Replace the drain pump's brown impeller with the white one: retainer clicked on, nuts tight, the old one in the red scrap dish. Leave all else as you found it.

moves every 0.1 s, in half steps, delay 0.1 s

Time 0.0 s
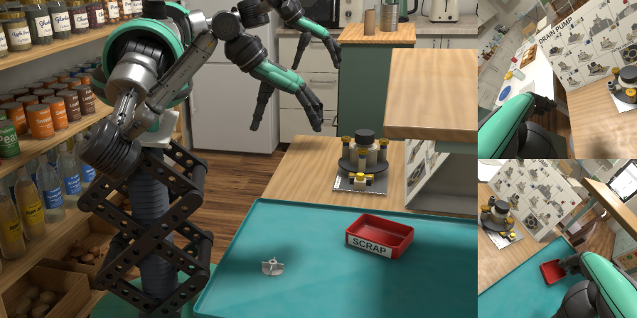C523 R517578478500600500600500500096t515488623i521606624m504606625r487607622l472604602e431585473 L547575592500600500400500501096t515512623i521394624m504394625r487393622l472396602e507548675

hold
B502500495
B505499482
B511498465
B515498449
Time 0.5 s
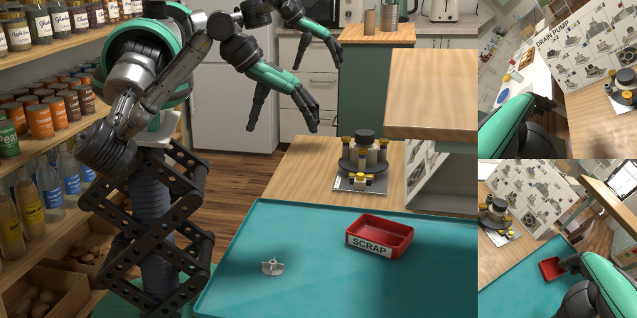C523 R513578474500600500600500495096t515488623i521606624m504606625r487607622l472604602e427585472 L548575586500600500400500506096t515512623i521394624m504394625r487393622l472396602e513548670

B519497438
B520496433
B521496433
B519497438
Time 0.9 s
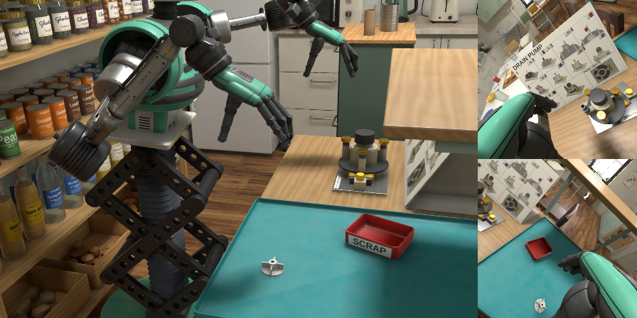C523 R498578458500600500597500477096t515488623i521606624m504606625r487607622l472604602e412585473 L553575562500600501403500524096t515512623i521394624m504394625r487393622l472396602e533548651

B516498448
B511499463
B505499481
hold
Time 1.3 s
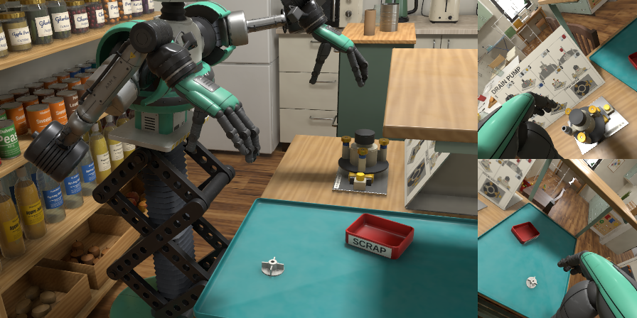C523 R487578450500600501594500466096t515488623i521606624m504606625r487607622l472604602e404585474 L553575547500600501406499535096t515512623i521394624m504394625r487393622l472396602e543548638

hold
hold
R502500500
hold
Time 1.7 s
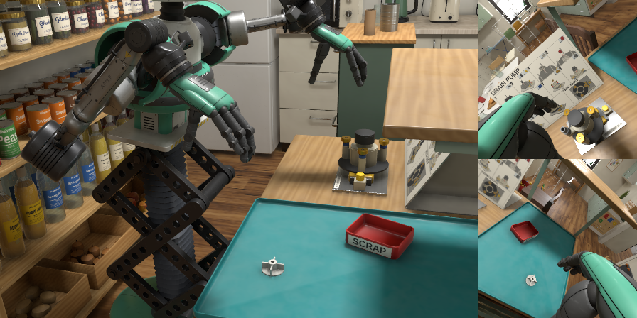C523 R486578450500600500594500466096t515488623i521606624m504606625r487607622l472604602e403585474 L553575547500600501406500535096t515512623i521394624m504394625r487393622l472396602e543548638

hold
hold
hold
Li499500500m500504500
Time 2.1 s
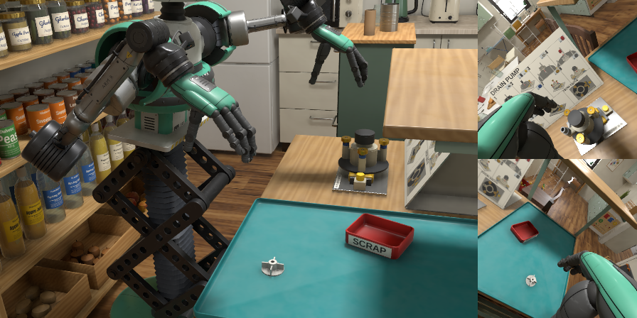C523 R486578450500600500594500466096t515488623i521606624m504606625r487607622l472604602e404585474 L553575547500600501406500535096t515512623i521394624m504394625r487393622l472396602e543548638

Li498500500m500524497r500516501l500505503
Li496500500m501550480r500544492l502529507
Li495500500m502553457r502561465l507558491
Lm502532458r503545448l507557462
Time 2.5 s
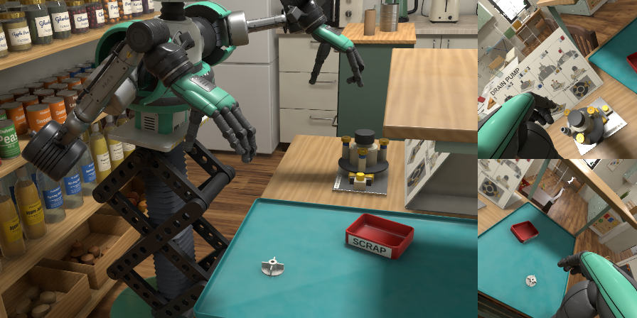C523 R486578450500600500594500466096t515488623i521606624m504606625r487607622l472604602e404585474 L553575547500600501406500535077t515512623i517394624m505445603r488441610l476431608e543548638

Lm501511475r502519458l503531453
Ll501505470
Lm500501495l500499491
Lr500500498l501500498
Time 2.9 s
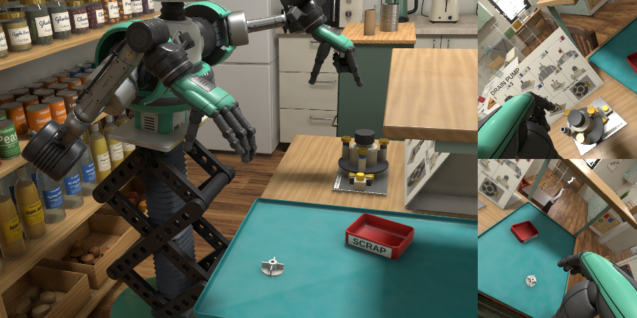C523 R486578450500600500594500466096t515488623i521606624m504606625r487607622l472604602e404585474 L553575547500600501406500535071t515512623i515396624m506456577r490460568l478461562e543548638

Ri499500500m500496500 Ll501500498
Ri497500500m500476497r500484501l500495502
Ri496500500m501450480r500456492l502471507 Lr500499499
Ri496500500m502446456r502439465l506443491
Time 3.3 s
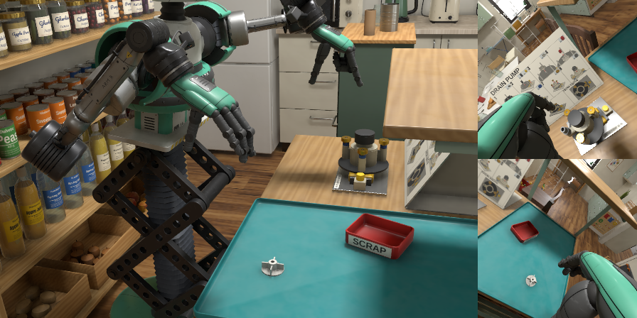C523 R486578450500600500594500466088t515488623i518605624m504577620r487585622l472593607e404585474 L553575547500600501406500535071t515512623i515396624m506456574r490460567l479461560e543548638

Ri497500500m502468458r503455448l507443463
Rm501489476l504470455
Rm500498493l500494469
Rm500499495l500500491
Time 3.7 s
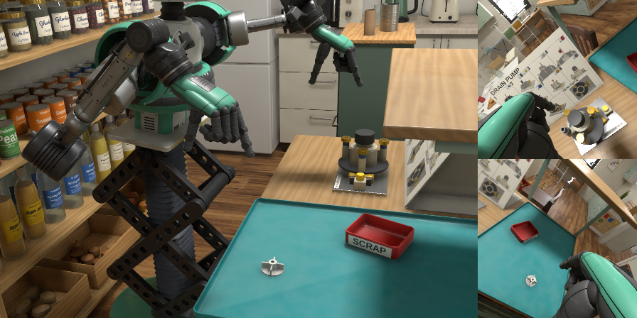C523 R486578450500600500594500466071t515488623i515604624m506544579r490540570l478539564e404585474 L553575547500600501406500535071t515512623i515396624m506456574r490460566l479461560e543548638

Rt500501501i500498501r500500496l501500496 L500500502t500498501i500502501
R513504512t500507501i500493501 L506516513t500493501i500507501
R529510528t500512501i500488501 L512538530500498500500t500488501i500512501
R551516547t500514501i500487500 L522562547t500486501i500512500
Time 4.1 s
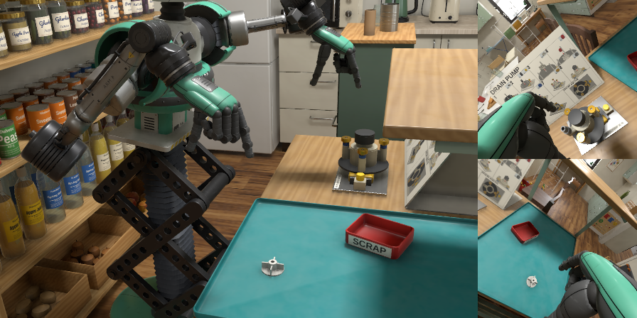C523 R489579452500600500594500466061t515493624i515596626m506543575r490540567l479539560e404585474 L554579550500600501406500534061t515506624i515405626m506456574r490460566l479461560e544550641

R569522563i500489500 L529578560500496500500i500511500
R580526572500498500500i500488500 L532586568500496500500i500511500
R585528577t500503498i500488500 L531584572500496500500t500497498i500511500e486536581
R585528577498498498500t500509500i500489500 L536558583t500492500i500511500e477522588
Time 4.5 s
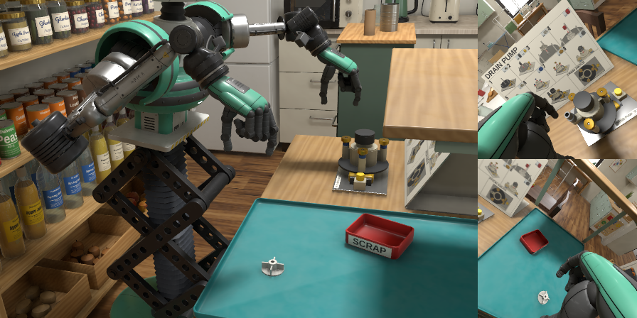C523 R504584467499600500595501467042t515504624i515580626m506543575r490540567l479539560e407576469 L560596563500600500405500532042t515495625i515420626m506456574r490460566l479461560e542559656

R585528577t500512500i500495500 L541528594500496500500t500489500i500510500e470510595
R585526577t500512500i500495500 L544496600t500489500i500505500e462498594
R585528579500498498500t500510500i500496500 L544478598500496500500t500491500i500504500e459492586
R587526577t500501500i500495499e585354499 L538468583t500498499i500504499e461488568
